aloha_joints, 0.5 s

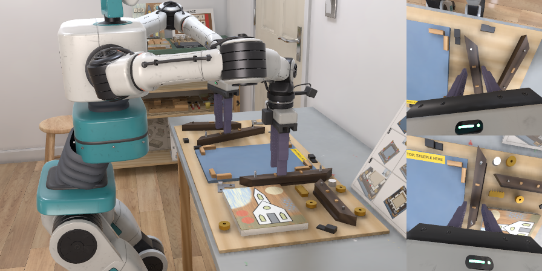R joints 103 41 -112 102 -82 75 -119, 461 -195 837, 0 0 -100, -6 -100 0, 45. L joints 105 41 -113 114 -85 74 -96, 407 169 836, 0 0 -100, -25 97 0, 45. Torso joints 296. Base. Camera 18 -1316 1350, 20 92 -33, 98 -22 -3
[1.830, 0.724, -1.969, 1.991, -1.478, 1.290, -1.674, 0.35, 1.804, 0.717, -1.957, 1.778, -1.437, 1.314, -2.074, 0.35, 0.296, 0.000, 0.000, 0.000]

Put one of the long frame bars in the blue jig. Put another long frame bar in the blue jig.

[1.781, 0.717, -1.992, 1.985, -1.533, 1.251, -1.661, 0.35, 1.757, 0.714, -1.974, 1.778, -1.486, 1.264, -2.061, 0.35, 0.296, 0.000, 0.000, 0.000]
